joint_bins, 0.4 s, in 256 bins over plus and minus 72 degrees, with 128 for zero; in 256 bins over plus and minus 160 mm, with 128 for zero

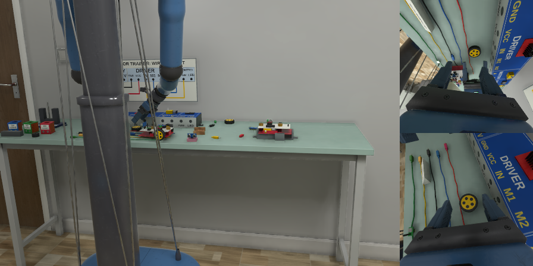R joints -26 15 60 45 -57 103, 484 126 865, 8 69 -72, 99 -12 0, 72. L joints 15 10 90 26 -111 -119, 468 223 954, -8 -45 -89, 93 -35 9, 65. Torso joints 819. Base. Camera -1344 -645 1270, 94 23 -24, 23 -97 -3

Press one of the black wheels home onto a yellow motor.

127 130 122 130 132 126 195 128 128 128 128 128 128 176 128 128 128 128
